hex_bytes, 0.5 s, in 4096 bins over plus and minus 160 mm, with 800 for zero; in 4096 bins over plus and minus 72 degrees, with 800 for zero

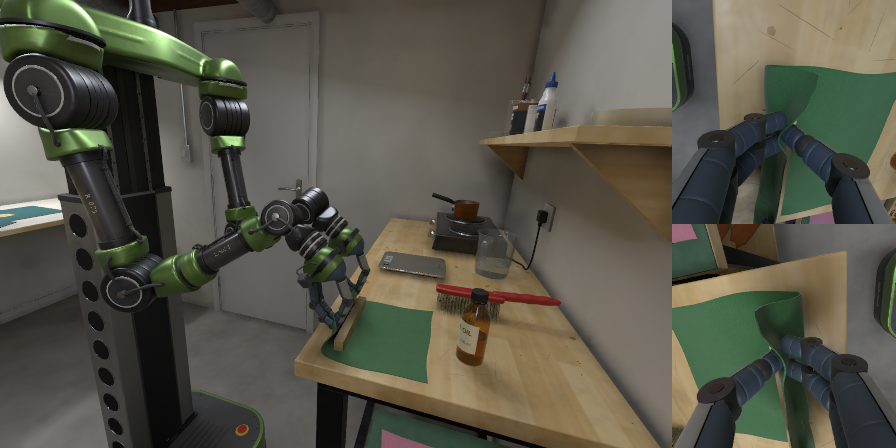R 11 357 572, 23 97 -10, -90 25 36, 0, tips 0 -6 147, 12 6 148, -12 5 148. L 61 353 714, 25 97 -7, 92 -26 -28, 0, tips 0 5 147, 12 -6 147, -12 -6 148. Base. Camera 1318, 1 26 97, 100 -4 0

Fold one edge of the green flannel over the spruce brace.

7FC6B68C16E57FA7FFC7680060B85F8009C98448009D48427F29668F19277FD808C3D800A1385C800648843800642838800800800
